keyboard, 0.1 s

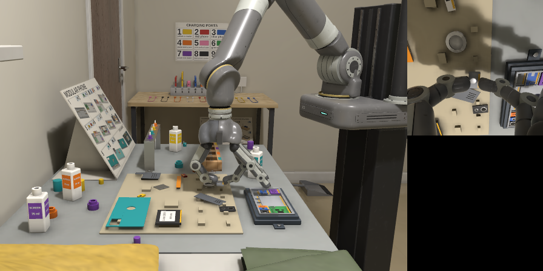R 52 368 1036, 4 100 -1, 100 -4 -7, 12, tips 0 -20 158, 30 118 163, 0 15 160, -30 118 163. Camera 407, 0 23 97, 100 -2 0

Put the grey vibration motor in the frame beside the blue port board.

> d22 s3 k1 q1 x3
